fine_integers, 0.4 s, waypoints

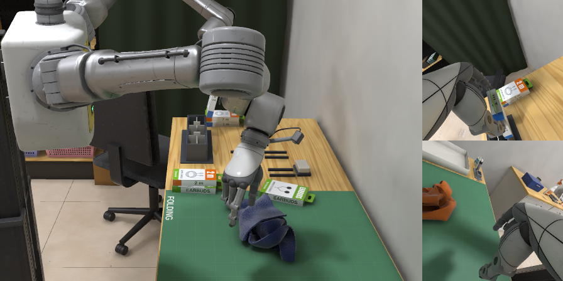R 446 -338 1014, -1 0 -100, -72 -70 1, 53, tips 11 4 134, 16 99 135, 7 47 80, -11 44 71. L 584 453 1049, 9 0 -100, -15 -99 -2, 44, tips 12 -10 134, 17 -92 136, 7 -48 73, -11 -44 66. Base. Camera 143 -1241 1636, 22 88 -43, 97 -23 2
44603,-33767,101366,28876,-12210,-77,5288,1090,378,13416,1618,9876,13528,664,4695,8019,-1098,4383,7102,58362,45322,104866,-31182,2417,-1453,4389,1190,-997,13422,1681,-9238,13553,703,-4773,7327,-1055,-4436,6555,0,0,0

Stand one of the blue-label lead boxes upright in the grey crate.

44525,-33746,101411,28888,-12215,-77,5286,1070,379,13414,1620,9816,13527,662,4712,8042,-1100,4382,7111,53188,46917,104762,-31143,2315,-1427,2864,1094,-1403,13389,1686,-8911,13557,704,-4781,7328,-1053,-4434,6564,-6,-5,-3
